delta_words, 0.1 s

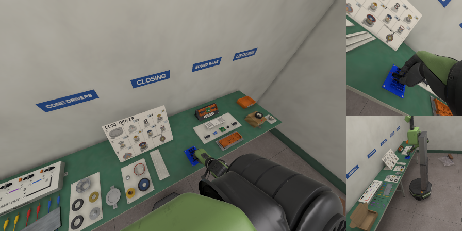R 157 764 265, -3 99 17, -43 -17 89, 2, tips 15 37 125, 24 53 125, 7 56 125, -10 42 58. Base. Camera 857, 0 77 64, 100 0 0

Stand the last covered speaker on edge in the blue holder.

R right 3 down 5 away 3 tipaway 0 close 2t501507498i499497499m499497499r500500500 B500500500
